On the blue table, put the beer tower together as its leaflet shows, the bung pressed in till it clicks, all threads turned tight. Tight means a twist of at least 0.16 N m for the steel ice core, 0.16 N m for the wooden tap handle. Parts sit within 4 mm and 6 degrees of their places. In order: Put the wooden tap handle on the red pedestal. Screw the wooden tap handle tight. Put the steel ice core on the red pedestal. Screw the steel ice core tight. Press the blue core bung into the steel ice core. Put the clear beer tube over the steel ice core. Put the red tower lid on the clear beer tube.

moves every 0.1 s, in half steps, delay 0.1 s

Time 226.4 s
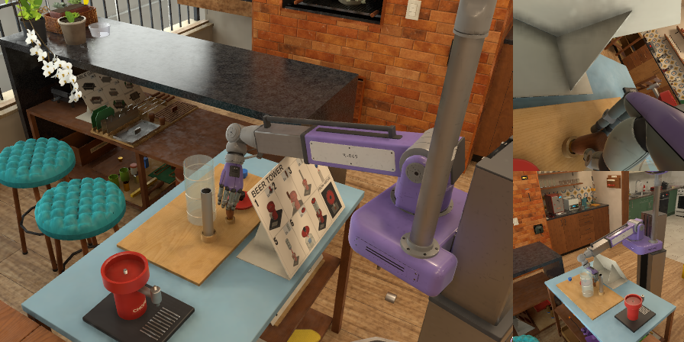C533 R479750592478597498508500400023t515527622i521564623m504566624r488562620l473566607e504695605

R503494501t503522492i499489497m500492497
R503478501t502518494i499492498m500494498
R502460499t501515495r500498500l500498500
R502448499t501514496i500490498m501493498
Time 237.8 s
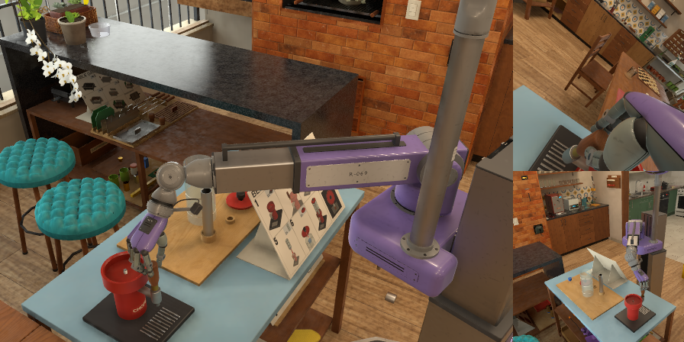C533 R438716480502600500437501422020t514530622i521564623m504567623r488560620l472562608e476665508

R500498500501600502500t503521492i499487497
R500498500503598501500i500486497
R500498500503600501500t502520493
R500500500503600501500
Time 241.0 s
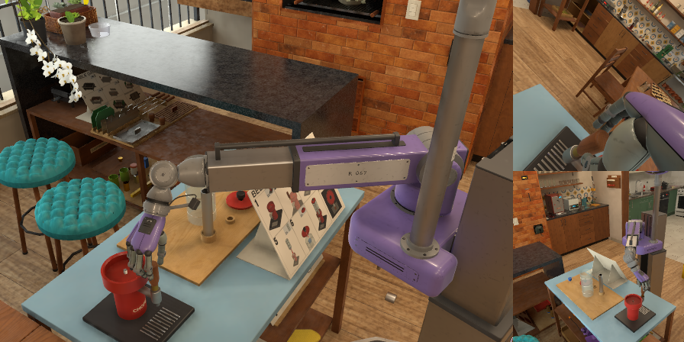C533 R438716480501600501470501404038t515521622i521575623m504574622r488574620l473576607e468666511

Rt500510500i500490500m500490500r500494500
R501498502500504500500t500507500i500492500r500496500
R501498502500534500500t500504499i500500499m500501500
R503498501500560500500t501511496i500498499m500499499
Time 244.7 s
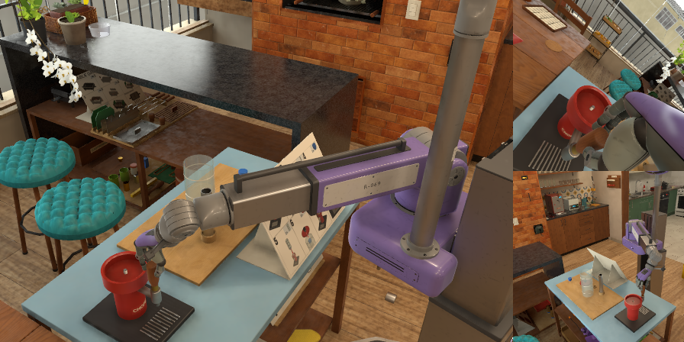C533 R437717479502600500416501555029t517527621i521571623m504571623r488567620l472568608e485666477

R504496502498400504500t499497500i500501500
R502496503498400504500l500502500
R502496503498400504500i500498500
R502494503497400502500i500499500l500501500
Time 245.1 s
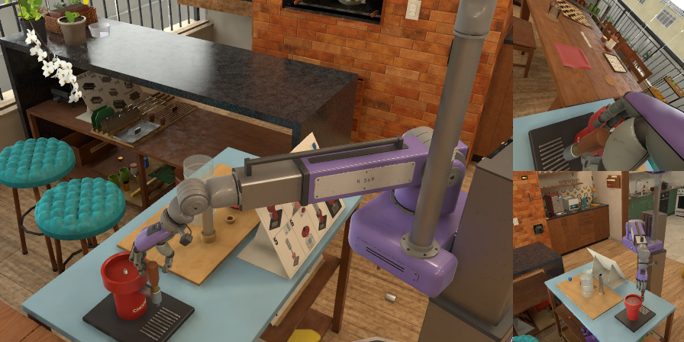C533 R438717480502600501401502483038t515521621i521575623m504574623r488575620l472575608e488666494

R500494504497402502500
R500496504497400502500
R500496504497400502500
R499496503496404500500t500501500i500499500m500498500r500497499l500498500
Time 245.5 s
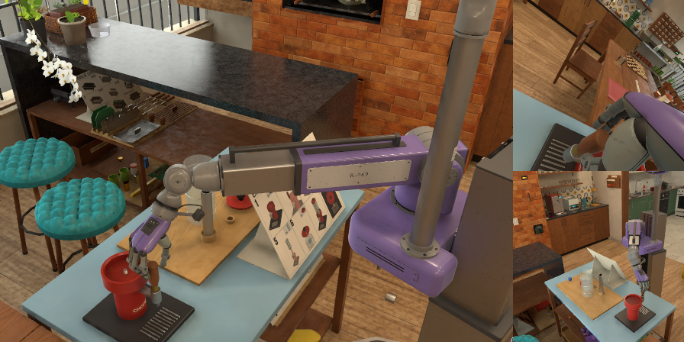C533 R438717480501600501439502421038t515521621i521574623m504574623r488575620l472576607e477666508

R498496504496426500500t500504500i500496500m500495500r500493500l500494500
R499496503498454501500t500508500i500493500m500491500r500490500l500491500
Rt500510501i500490500m500489500r500490500
R501498502500504500500t500510501i500491500m500495500r500495500l500494500
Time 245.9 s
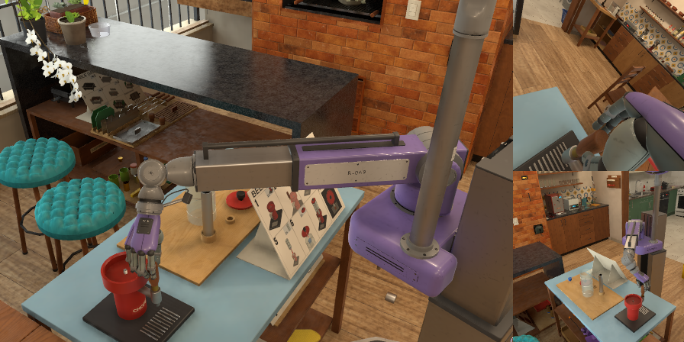C533 R438716480501600500489500401031t515524621i521570623m504569623r487568620l472571608e462666511

R501498502500532500500t500503500i500496500m500500499r500496500l500495500
R502500499500558500500t500503499m500496499r500497500l500495500
R502500499500580500500t501511496i499494499m500492498r500496500l500496500
R502498499501594502500t502520492i499489497m500490497
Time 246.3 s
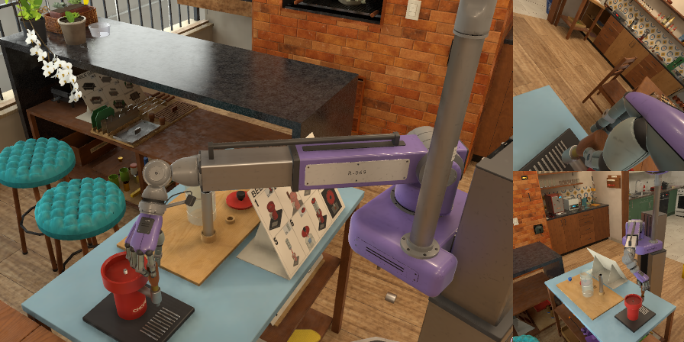C533 R438716480501600500468500405022t515529623i521565623m504567623r487562620l472564608e468666511

R502498499501598502500t503522491i499488497m501490497
R500498500501600502500t503523491i499487497m501489496r500499500l500498500
R500498500501600502500t502521492m501488496r500498500
R502498499504600502500
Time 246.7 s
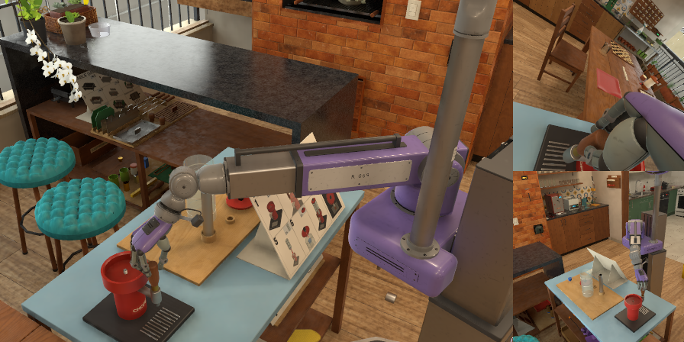C533 R437717480502600499413501450019t516531622i521565623m504566624r488559620l472561608e484666502

R503498501503600501500
R501498502503598501500
R501498502503600501500
R502498503503600501500
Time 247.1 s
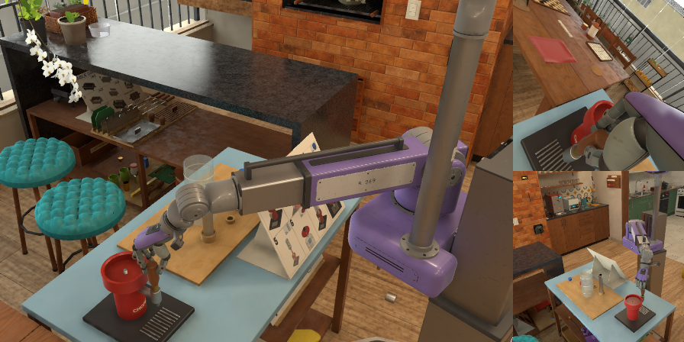C533 R437717479501600499403501522019t515531622i521564623m504566624r488557620l472560608e488665486

R502498503502600499500
R504496502503600498500
R504496502503600498500
R504496502503596498500
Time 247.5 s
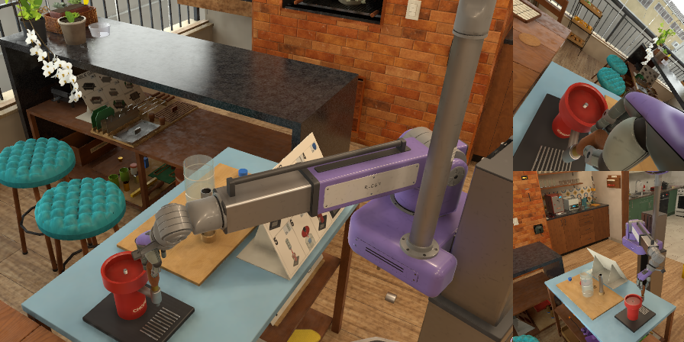C533 R436717480500600499444501583019t517531622i521564623m504566624r488557620l472560608e478665470

R506496501501576497500
R504496500501550497500t499516494i500490498m500492497
R504496500501520497500t500506498i500497499m500497499
R506498499502494499500t500499500i500501500m500501500
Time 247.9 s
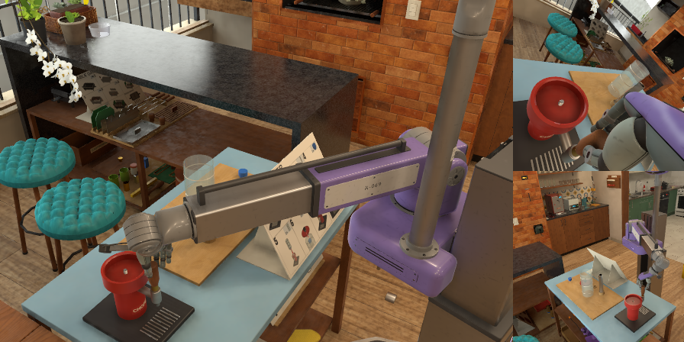C533 R436717480500600499497501600019t517530622i521564623m504565624r488557620l472560608e464666463

R506498499500460500500r500501500l500501500
R506498499499432498500t499499500i499501500m500501500r500502500l500502500
R506498499499414498500m500501500
R503498498500406500500t499497500i500502500m500503500r500504500l500504500
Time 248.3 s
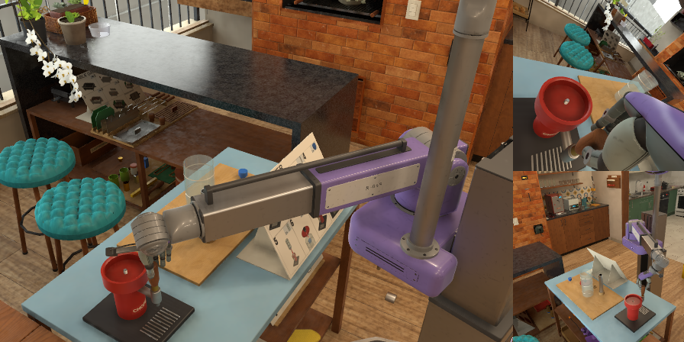C533 R436717480501600500472501596023t518529622i521567623m504567624r488558620l472560608e471666465

R503498498498400501500t499494499i500505499m500506499r500508500l500509500
R504498500498400501500t499492500i500508499m500507499r500510500l499513500
R506498501499400503500r500509500l500511500
R504498502498400504500t499497500i500503500r500509500
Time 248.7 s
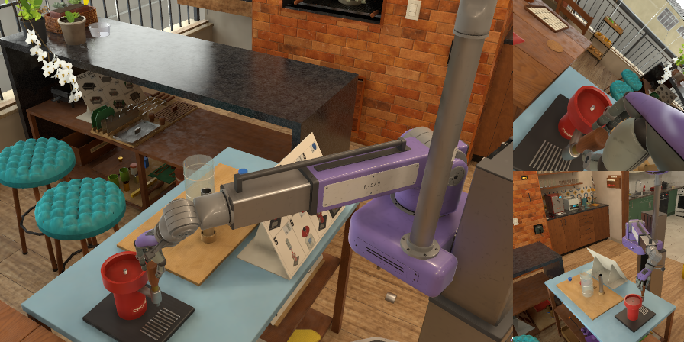C533 R437717479502600500416502554034t516524622i521572623m503572623r487566620l472569608e485666477

R504498502497400502500i500499500m501500500l501503500
R504496502498400501500
R502496503498402501500i500499500
R502496503497402502500
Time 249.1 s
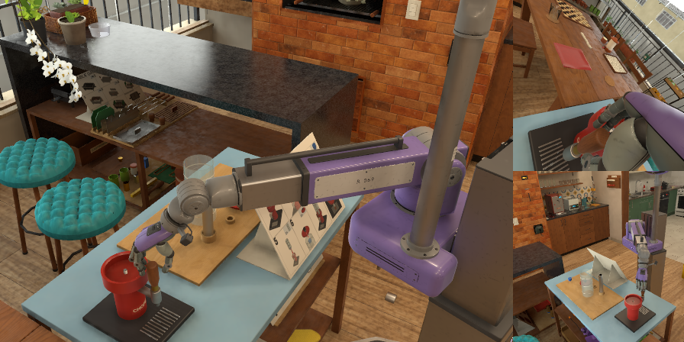C533 R438717480502600501402502483039t515521622i521574623m504574623r487574620l472576607e488666494

R502496503496402500500
R500496504497400499500
R500498504498400501500
R499498503496404500500t500501500i500499500m500498500r500497500l500498500
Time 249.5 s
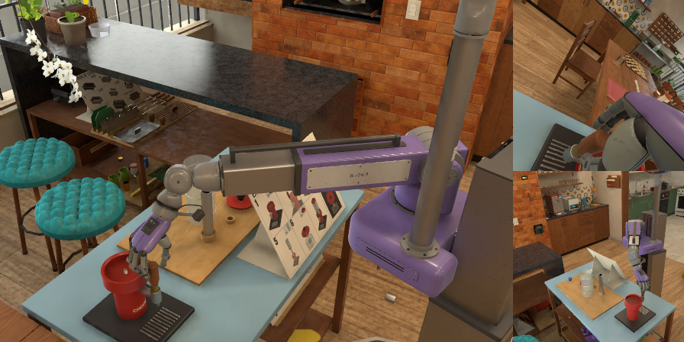C533 R438717480501600501438501421039t515521622i521574623m504574623r487575620l473576607e477666508

R499496503496426500500t500505500i500496500m500494500r500494500l500494500
R499496503497450499500t500508500i500492500m500491500r500491500l500491500
R501496502499474498500t500511500i500490500m500490500r500494500
Rt500509501i500491500m500495500r500494500l500494500
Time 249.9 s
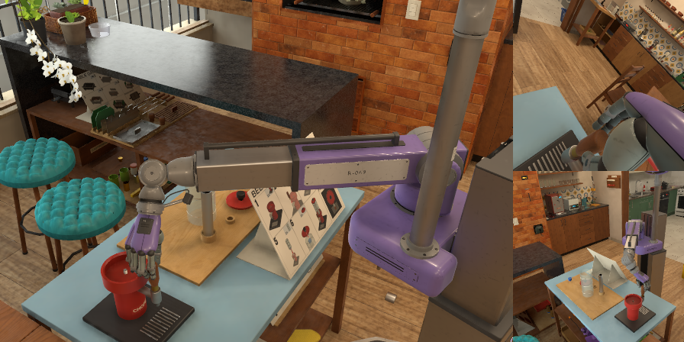C533 R438717480500600500489500401030t515525622i521571623m504569623r487569620l472571608e462666512

Rt500498500i500496500m499500500r500495500l500495500
Rt500503498m500497498r500494500l500495500
Rt501512495i500494499m500494498l500496500
R503500501500504500500t501517494i500492498m500493498
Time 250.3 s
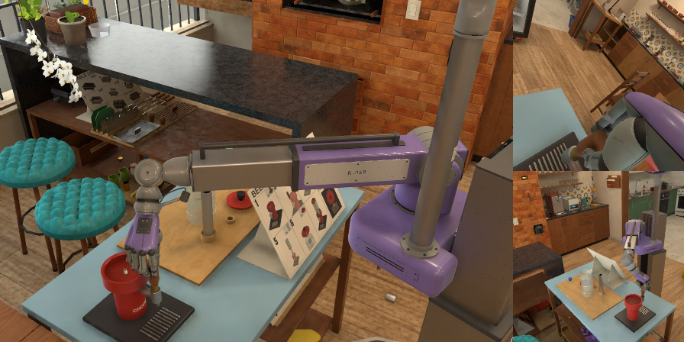C533 R437716480501600500493500400023t516527622i521565623m504566623r487562620l472563608e461666511

R503498501500512500500
R503498501501534502500i499492498m500493498r500499500l500499500
R502498499501558502500
R502498499500580500500
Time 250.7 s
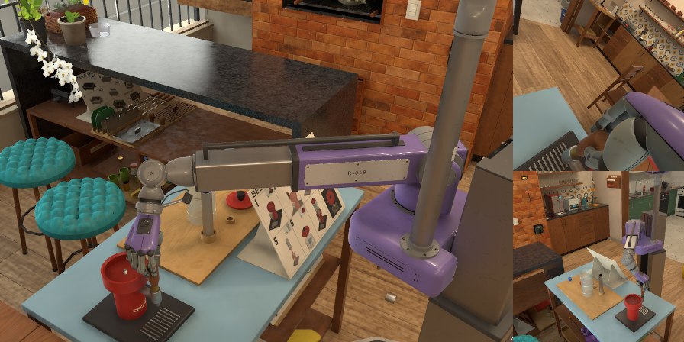C533 R438717480501600500480500402020t515530621i522564623m504566623r488560620l472561608e464666511

R502498499500594500500t502517495i499491498m501492498
R502498499501600502500t502519494i499489498m501491497
R502498499503598501500t502521493i499488497m501490497
R502498499503598501500t502520492m501489496
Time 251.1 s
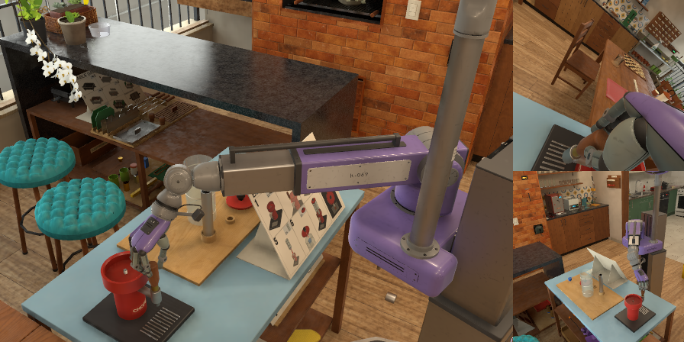C533 R437717480501600499424501435020t516531621i521565623m504566624r488559620l472560608e481666505

R500500500501598502500i500486496
R501500502501598502500
R501498502503600501500
R500498500503600498500
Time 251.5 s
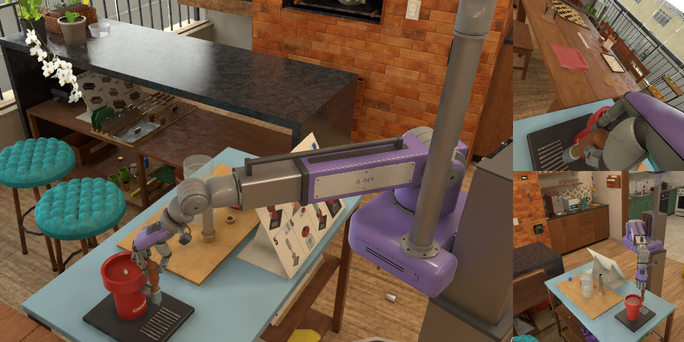C533 R437717480501600499400501504019t516531621i522565623m504566624r488559620l472560608e489666491

R501498502502600499500
R501498502503600501500
R501498502503600498500
R501498502502602496500
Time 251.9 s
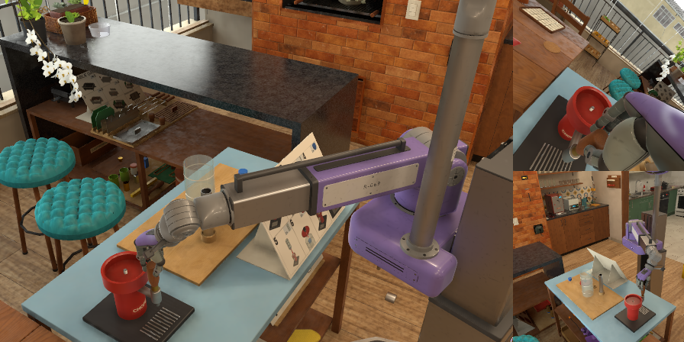C533 R436717480500600499429501570019t517531621i522564623m505566624r488559620l472560608e483666474

R504498502502596499500
R504498502502574499500t500519493i498487497
R503498501501548497500t499514495i498490498m500492497
Rt499505498i499497499m500497499
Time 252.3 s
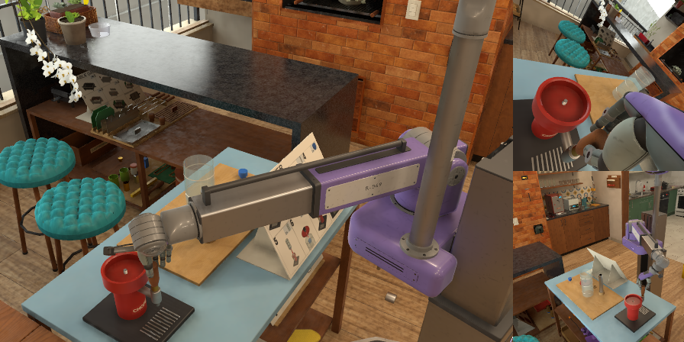C533 R436717480499600500490500599019t517531621i522565623m505566624r488559620l472560608e467666464

R504498500499492498500t499500500i501500500m500501500
R504498500500460500500t500499500i501500500r500501500l500501500
R504498500500432500500i501500500m500501500r500502500l500502500
R504500500500412500500t499499500i500500499m500501500
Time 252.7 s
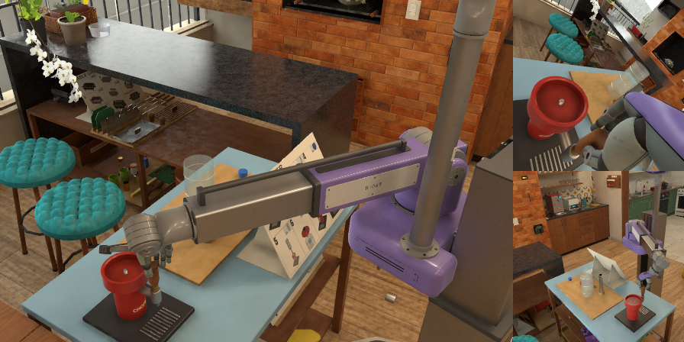C533 R436717480500600500487500599023t517529622i523567623m504568624r488559620l472561608e467666463

R504500500498404501500t499497500i500502500m500503500r500504500l500504500
R504498500498402501500t499493500i499506499m500506499r500508500l500509500
R504496500498400501500t499493500i499509499m500506499r500509500l500512500
R504496500498398501500i499506499r500509500l501508500
